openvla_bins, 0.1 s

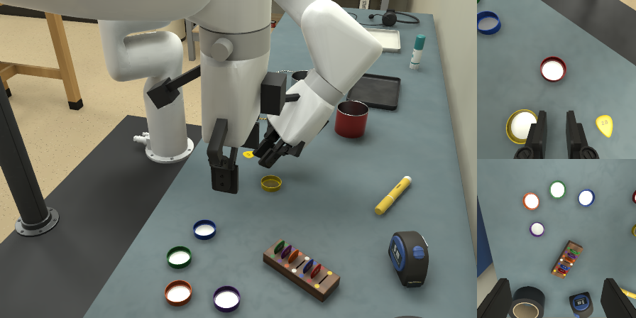R -2 1 566, 1 81 58, 28 -56 78, 89. L 58 -14 870, -60 72 34, -36 -63 69, 21. Camera 552, -1 -81 -58

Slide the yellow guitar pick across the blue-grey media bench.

128 128 128 128 128 128 255 126 125 132 134 128 117 25
